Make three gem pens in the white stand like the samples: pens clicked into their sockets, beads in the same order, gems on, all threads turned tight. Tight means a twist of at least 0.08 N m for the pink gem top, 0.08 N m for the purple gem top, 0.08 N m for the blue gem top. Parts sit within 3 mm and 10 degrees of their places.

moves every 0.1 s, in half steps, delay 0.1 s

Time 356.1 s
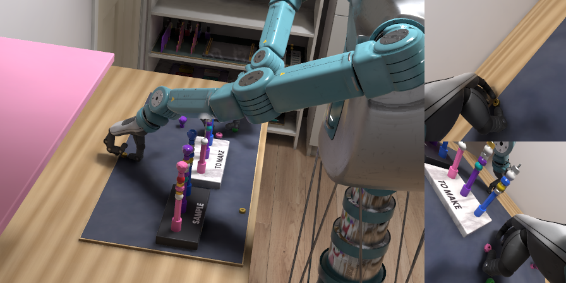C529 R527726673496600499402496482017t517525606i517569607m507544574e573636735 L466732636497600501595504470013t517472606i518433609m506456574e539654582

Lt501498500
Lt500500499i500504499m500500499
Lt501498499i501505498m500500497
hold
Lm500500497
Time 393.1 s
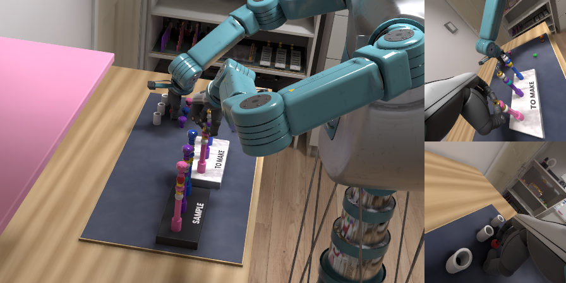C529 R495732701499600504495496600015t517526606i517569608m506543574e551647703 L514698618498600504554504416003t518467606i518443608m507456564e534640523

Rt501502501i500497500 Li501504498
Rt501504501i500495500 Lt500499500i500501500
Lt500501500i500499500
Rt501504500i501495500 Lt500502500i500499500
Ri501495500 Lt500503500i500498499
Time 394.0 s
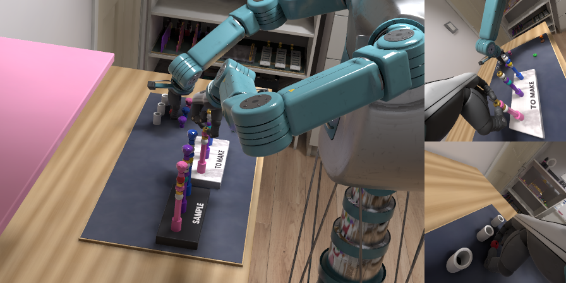C529 R495732701499600504495496600007t517530606i518559608m506543574e551647703 L514698618498600504554504416011t518473607i518437608m507456565e534640523

Rt500501500i500498499m500500499 Lm499500506
Rt501502499i501497498m500500497 Lm499500505
Rt500502499
Rt501503499i501495498m500500497 Lm500500502
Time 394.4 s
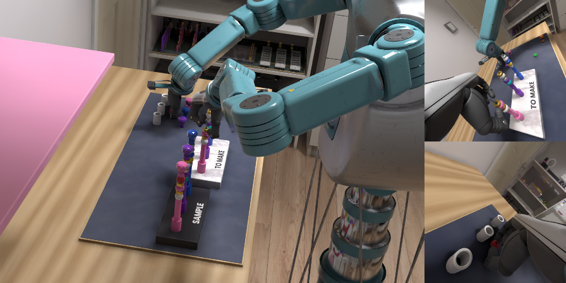C529 R495732701499600504495496600005t517531606i518559608m506543572e551647703 L514698618498600504554504416016t518475606i517431608m506457573e534640523

Rt500503499m500500497
hold
Rm500500497
R501500502 L500486500
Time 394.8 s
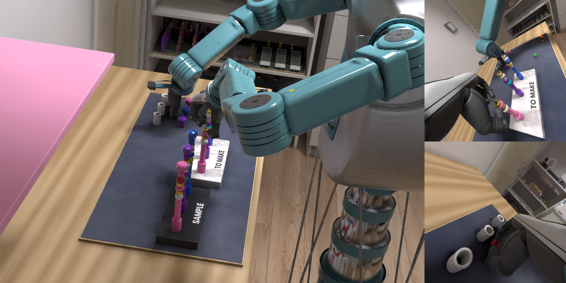C529 R495732701499600504495496600004t517532606i519559608m506543569e551647703 L514698618498600504554504416016t518475606i517431608m506457574e534640523

R501492502m500500497 L500460500
R501476502500496500500 L489440483498498501500e494456485
R501456497500488500500e499466529 L476434453497494499500
R502448484500478500500m500501498e498458531 L463440426497490499500
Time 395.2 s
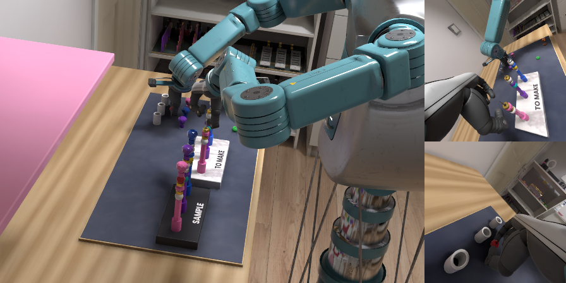C529 R495729701499600504493496600004t518532606i518559608m506543566e551646705 L513689615498600503555504416016t518475606i517431608m506457574e534636522

R503448460502468499500 L455448412499490498500
R503454438501462497500 L452456405499490498500
R501458424499460498500 L451462401497490499500
R502462417500462500500 L451470401497488497500
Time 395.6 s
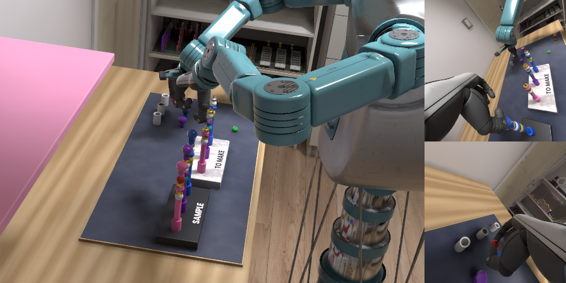C529 R495718691499600504470496595004t518532606i518559608m506544564e551638710 L503679596499600502561503421016t518475606i517431608m506457574e540626508

R502464415500462500500 L450478399497488497500
R504466416500462500500e484476483 L454486409497490499500
R502464417500460500500e483474479 L463494426498492501500
R502464417499460498500e485476478 L476498453
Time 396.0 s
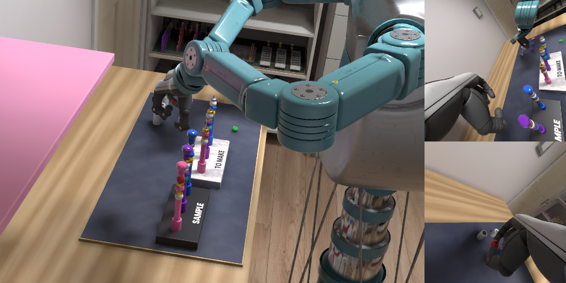C529 R496711674497600504444495583004t518532606i518559608m506544564e548634707 L493674577500600500567500426016t518475606i517431608m506457574e549622499

R502464417499462498500e486478476 L488500481
R502464417498462501500e485478474 L497500497
R504464416498462501500 L500500500499500498500
R507464417500462500500
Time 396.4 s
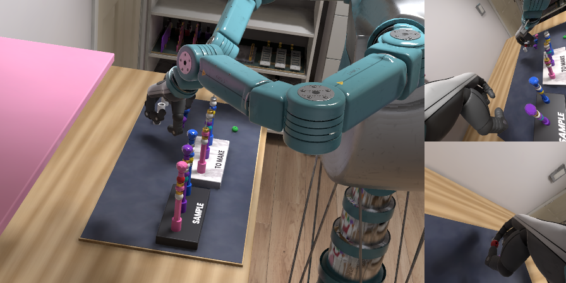C529 R496703656497600502423496564004t518532606i518559608m506544564e545629702 L491674573500600500568500426016t518475606i517431608m506457574e551622497

R510464418500462500500
R518466423500460500500e489476474
R530466427499460498500e492474480
R543466430499462498500e493476483
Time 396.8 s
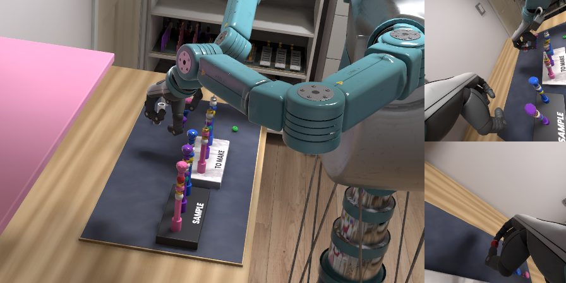C529 R499696639496600502408496539004t518532606i518559608m506544564e542625696 L491674572500600500568500426016t518475606i517431608m506457574e551622497

R550466432500462500500e494478485
R552468437500462500500e495482483
R553472439500462500500e495480483
R544484449499466498500
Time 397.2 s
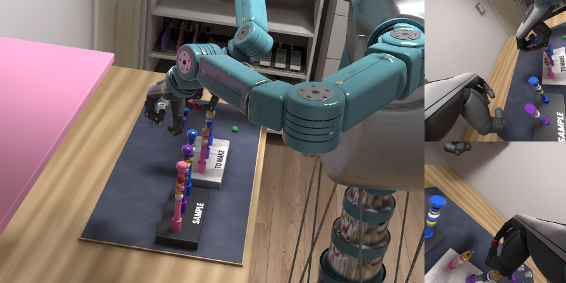C529 R510689625496600501401496512004t518532606i518559608m506544564e541621692 L491674572500600500568500426016t518475606i517431608m506457574e551622497

R528500467499474498500
R515510483499484498500
R507508495500492500500
hold
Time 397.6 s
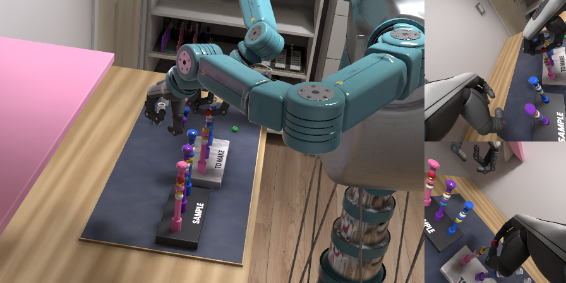C529 R515688618496600500400496495004t518532606i518559608m506544564e540619690 L491674572500600500568500426016t518475606i517431608m506457574e551622497

R498500501
hold
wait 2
R498508501
R498516501
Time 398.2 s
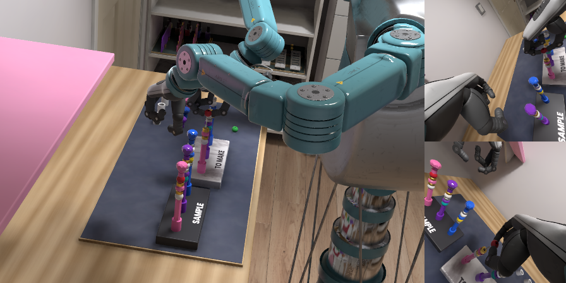C529 R515688618496600500400496495004t518532606i518559608m506544564e540619690 L491674572500600500568500426016t518475606i517431608m506457574e551622497

R500518500
R500516500
R500518500
R500520500
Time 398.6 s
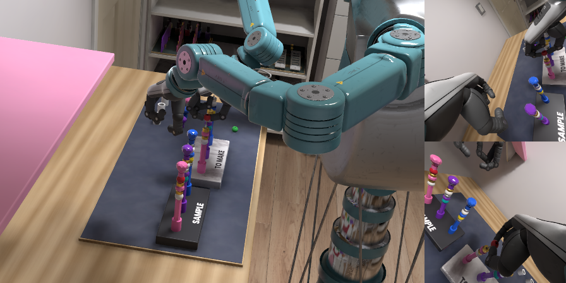C529 R515692619496600500400496495004t518532606i518559608m506544564e540622690 L491674572500600500568500426016t518475606i517431608m506457574e551622497

R500520500
R500518500
R500512500
hold
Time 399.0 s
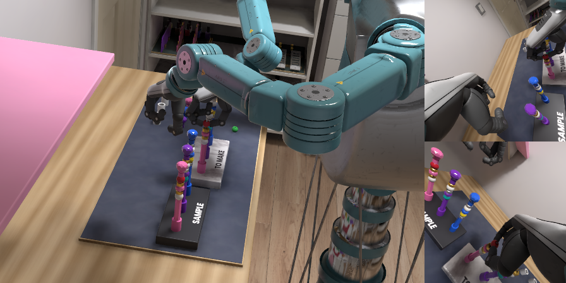C529 R515696619496600500400496495004t518532606i518559608m506544564e540625689 L491674572500600500568500426016t518475606i517431608m506457574e551622497

hold
hold
Rt499501499i500497499
Rt501500500i500499500
R500500500500502500500t500499500i500501500
